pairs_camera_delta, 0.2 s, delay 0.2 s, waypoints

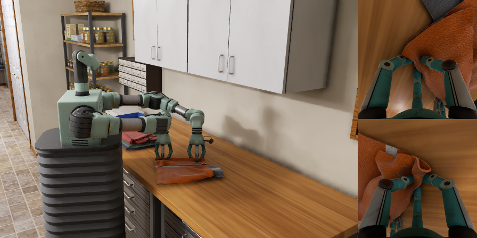R -88 228 1909, -1 99 12, 3 -12 99, 22, tips 0 -18 146, 17 10 147, -17 10 147. L 101 230 1907, 0 99 13, -1 13 -99, 25, tips 0 19 146, 17 -10 147, -20 -11 146. Base. Camera 765, 1 -96 -28

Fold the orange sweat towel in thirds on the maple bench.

R: position x=+0 y=+4 z=-4 rotation rx=-0.8 ry=+0.0 rz=-0.1 grip=-18 thumb thumb_x=+0 thumb_y=+4 thumb_z=+1 index index_x=-4 index_y=-3 index_z=+0 middle middle_x=+5 middle_y=-3 middle_z=+0 | L: position x=+0 y=+3 z=-4 rotation rx=-1.2 ry=-0.1 rz=+0.2 grip=-7 thumb thumb_x=+0 thumb_y=-4 thumb_z=+0 index index_x=-4 index_y=+3 index_z=+0 middle middle_x=+3 middle_y=+2 middle_z=+0 | base forward=+0 left=+0 turn_left=+0.0
